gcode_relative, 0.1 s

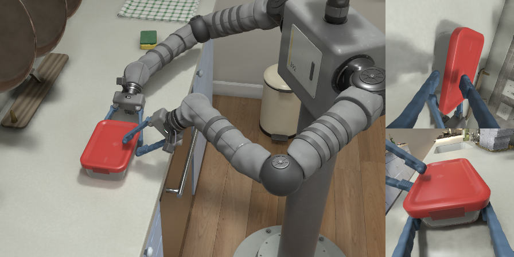R 658 -122 23, 47 82 -33, 87 -50 1, 121. L 632 -23 72, 66 -38 -64, 56 -32 77, 42. Camera 862 1173 1171, -25 -72 -65, -94 33 -1

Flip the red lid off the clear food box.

T1 G91 G1 X0.0 Y0.0 Z0.0 A0.0 B0.0 C0.0 S100.0
T2 G91 G1 X2.1 Y-1.0 Z2.4 A0.0 B0.0 C-0.3 S41.9
